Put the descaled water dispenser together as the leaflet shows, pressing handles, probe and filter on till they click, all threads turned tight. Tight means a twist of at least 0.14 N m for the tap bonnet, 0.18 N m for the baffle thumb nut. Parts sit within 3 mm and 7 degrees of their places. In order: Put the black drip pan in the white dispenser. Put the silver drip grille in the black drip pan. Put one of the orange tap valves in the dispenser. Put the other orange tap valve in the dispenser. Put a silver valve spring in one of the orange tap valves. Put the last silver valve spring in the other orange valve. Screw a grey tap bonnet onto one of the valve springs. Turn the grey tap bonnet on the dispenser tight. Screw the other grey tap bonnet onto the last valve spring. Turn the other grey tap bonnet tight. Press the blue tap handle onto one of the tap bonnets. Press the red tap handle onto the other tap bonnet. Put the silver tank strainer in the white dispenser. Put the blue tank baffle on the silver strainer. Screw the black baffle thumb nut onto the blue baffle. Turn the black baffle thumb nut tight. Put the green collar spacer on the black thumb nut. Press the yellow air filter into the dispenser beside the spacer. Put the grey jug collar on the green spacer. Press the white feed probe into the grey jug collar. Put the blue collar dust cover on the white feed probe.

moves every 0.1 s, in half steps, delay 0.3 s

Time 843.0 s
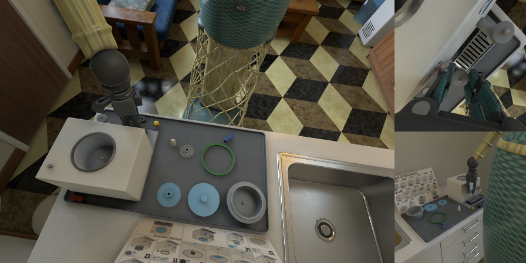C562 R454641331499600493481506598032e423486399

hold
hold
R502498502500516500500
R502498500500528500500
R502498502500522500500
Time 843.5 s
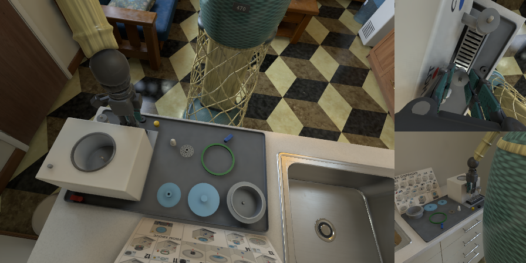C562 R454641331499600493500507600032e426485398

hold
hold
R502498502500532496500e522488491
R502498502500558496500
R502498502500542498500
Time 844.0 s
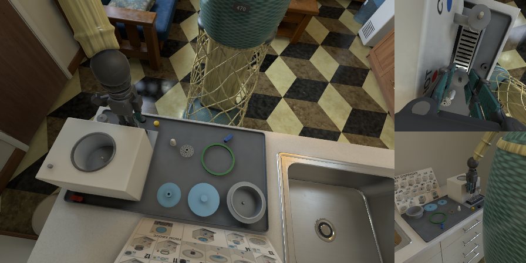C562 R454641331499600493514507599031e429483396

R504498502500516500500
R502498502
hold
R502498502500500500510
R502498502500500500506
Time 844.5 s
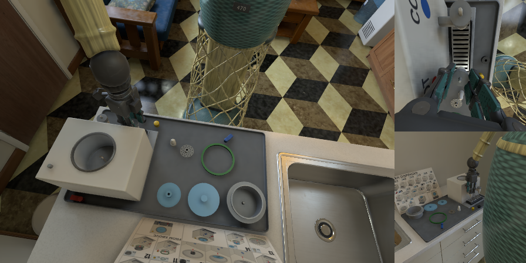C562 R454641331499600494541506591032e435480394

hold
hold
R500500500498494500500
R500500500498458502500
R500500502498418506500
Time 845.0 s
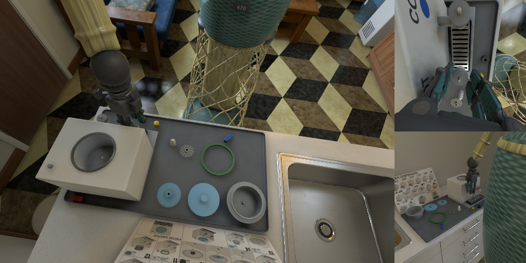C562 R454641331499600494541506591038e435480394

R500500502498400508500
R500500500500398508500
R502500498502398506500
R502500498502404504491
R500498500502440502500
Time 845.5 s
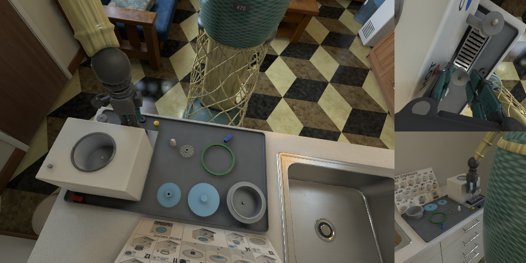C562 R454641332498600492472507596038e423486399

hold
R502500500500498502500
R502500500500504500500
R502500500502526498500
R502500500502550496500
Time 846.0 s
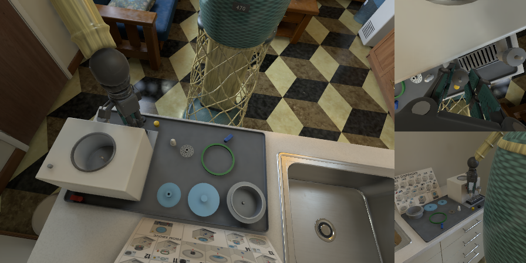C562 R454641331499600493432504573032e414492403

R502500500500562496500
R502500502498560498500e541470483
R504498502498540498500
R504498500500516500500
hold
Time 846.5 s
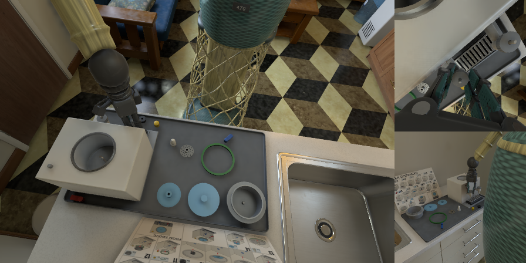C562 R454641331499600494466506594032e420488400

R502498502
hold
hold
R502498502498532498500
R502498502498558496500
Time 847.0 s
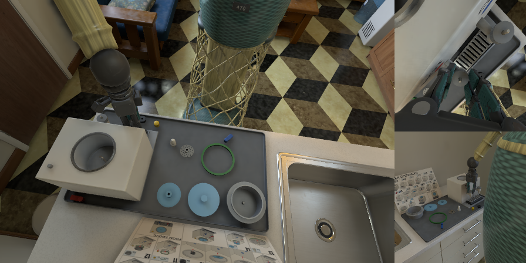C562 R454641331499600494472505596031e422487399

R504498500500544498500
hold
hold
hold
R502498502500518498500
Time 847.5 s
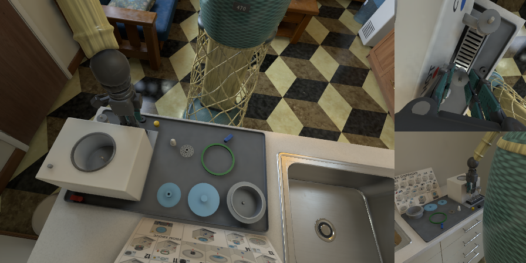C562 R454641331498600494500506600032e427484397

R502498502500530498500
R502498502500522498500
hold
hold
R502500502498502500507
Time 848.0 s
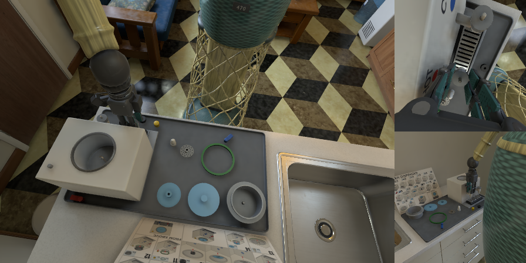C562 R454641331499600494513506599032e429483396

hold
hold
hold
R500496500
R500478500
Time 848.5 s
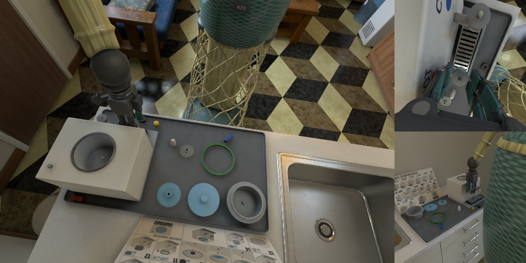C562 R454641331499600493514507599038e429483396

R504460502500498500500
R514460504500490500500
R526474505502478500487
R548492503502456500500
R570506504502434500500
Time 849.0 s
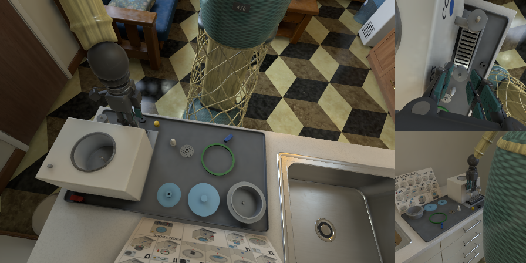C562 R455634332499600493511507599038e428480401

R586516505502420500500
R594520503502412500500
R596524501500410500500
R596530499500410500500
R594532499500410500500
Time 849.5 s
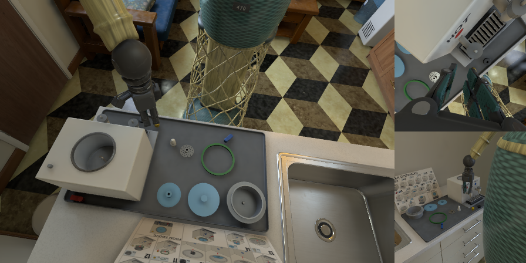C562 R474636333502600496451504587025e426486396

R594532497500410500500e530542439
R594532497500410502500
R594532497500410502500
R592534497500410500500
R592534495500410500500
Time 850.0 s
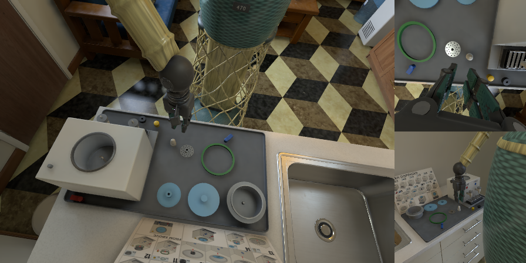C562 R500645333502600498402502520025e434496379

R592534497500410502500
R592534497498410502500
R592534495498412500500
R586532497500416500500
R566526498500434500500
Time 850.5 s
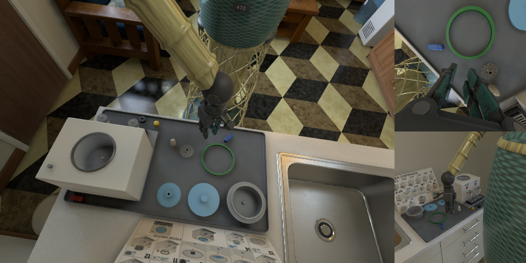C562 R526654332500600500421500439025e449509363

R544518499498456498500
R522508499498478498500
hold
R500500500500500500500
R500500500
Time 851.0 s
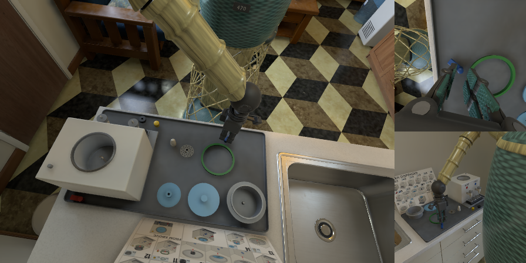C562 R541661332500600499462499407025e459517355

R500502500
R500516500
R500532500
R500536500
R500528500
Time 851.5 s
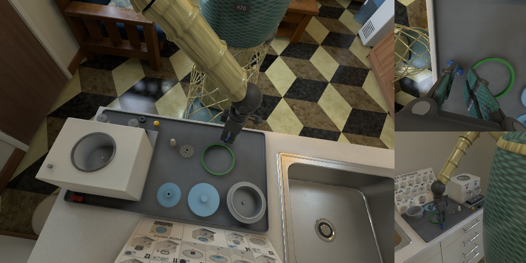C562 R542662331500600499463499407025e460519354

R500514502500498500500
R500504502
hold
R500500500500500500475
hold
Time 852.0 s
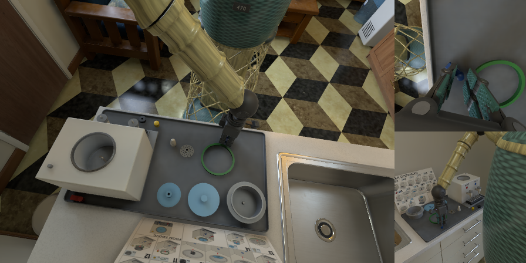C562 R541668332500600499464499407025e461523352

hold
hold
hold
hold
hold
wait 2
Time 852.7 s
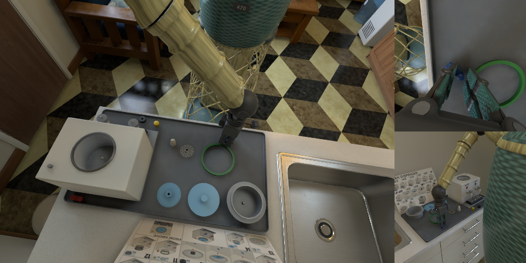C562 R541668332500600499464499407025e461523352

hold
hold
hold
R498482500
R490464500
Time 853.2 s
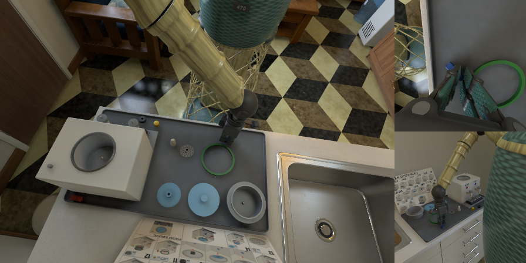C562 R541668332500600499464499407010e461523352

R470460503500494500500
R448466506500488500500
R424466508500486500500e431468542
R408462509500482500500e418466555
R400458509500480500500e410472563
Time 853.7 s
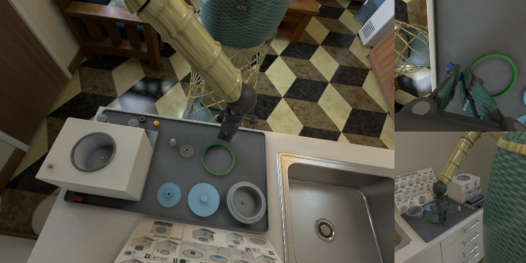C562 R535660332500600499468499405010e454517357

R398458511502480500500e408474569
R398458509502480500500
R398460509500480502500
R398460509500480502500
R398462509502480502500
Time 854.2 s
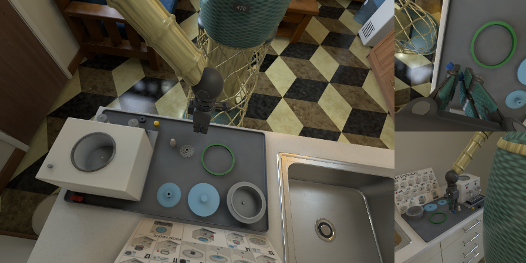C562 R508649334501600499485499401010e429509375

R396462507502480502500
R396464507500480500500
R396466507500480500500
R396466505500480502500
R394470503500480502500
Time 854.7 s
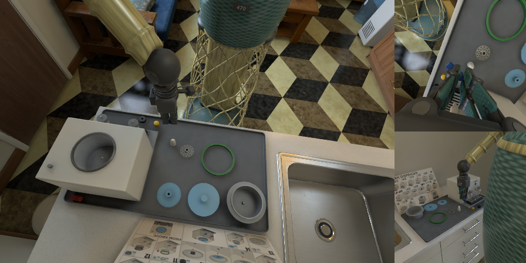C562 R480639336501600499505499400010e406507399

R394474499500480502500
R392480495500480502500
R392488493502480502500
R396492491500480502500
R404496491500482502500
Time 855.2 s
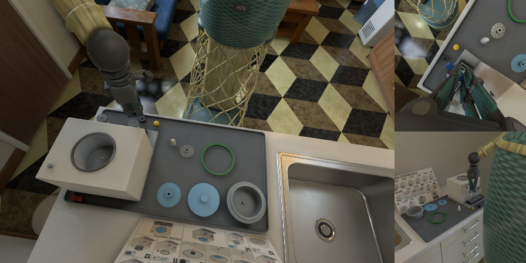C562 R450631337501600499524499403010e390512422

R426500492500486502500
R450500494500492502500
R476500495500496502500
hold
hold
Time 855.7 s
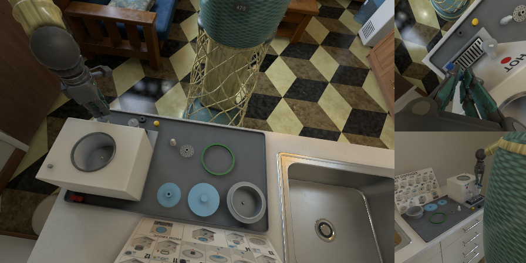C562 R427630335501600499537499407010e383518434

hold
R502506500500500502500
R502514500
R502514500
R500510500
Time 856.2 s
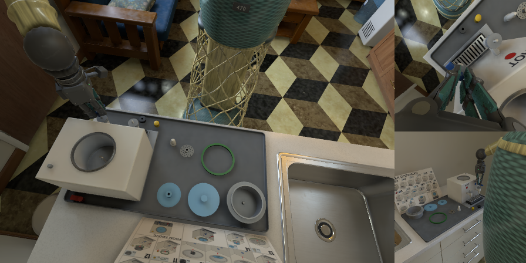C562 R426630335500600499538499408010e383518434

R500506502
hold
hold
hold
R502506500
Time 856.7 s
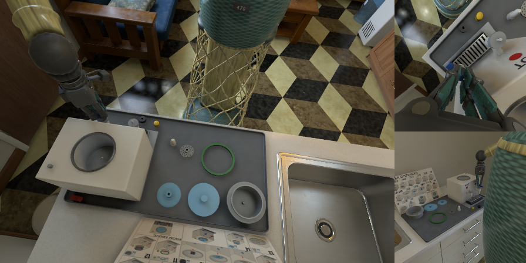C562 R426633335499600499538499408010e383519432

R502514500
R502518500
R502518500
R502524500
R500530500
R500530500
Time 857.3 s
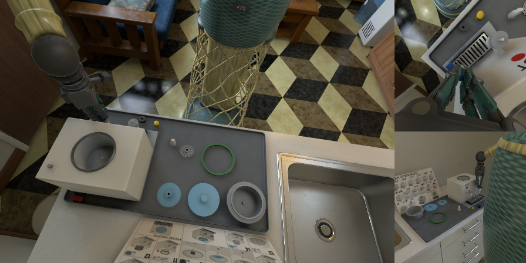C562 R426635335499600499538499408010e383519432

hold
hold
R502520500
R502512500
R502504500
R502498500
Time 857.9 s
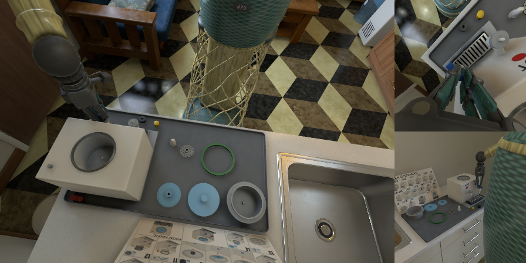C562 R426635335499600499538499408010e383519431

R502496500
hold
hold
R502496500500500500511
hold
hold
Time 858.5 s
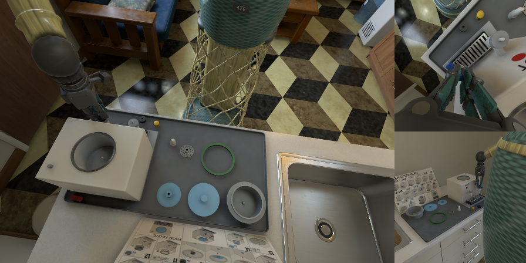C562 R426635335499600499538499408010e383519432

hold
R502490502
R504472504
R506458514
R509456526500502500500
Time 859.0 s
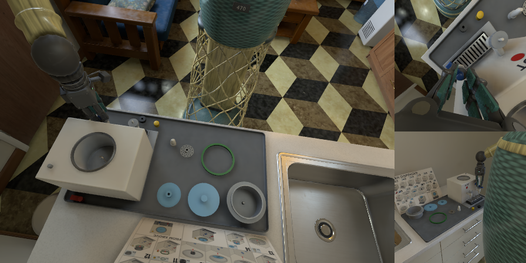C562 R426635335499600499538499408021e383519432

R504456516500508500500
R498454490500516502500
R491454456500528504500
R486450428500538504500
R481454413500544504500
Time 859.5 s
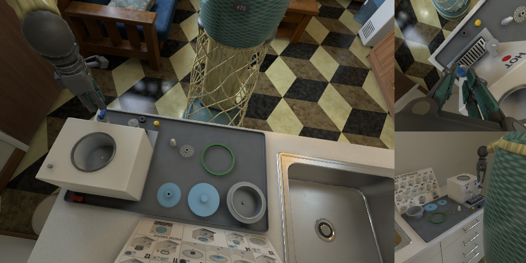C562 R427622338499600498532499405022e383515439

R479462405500548504500
R477476401500548506500
R477486397500548506500
R477494397500548506500
R477498399500548506500
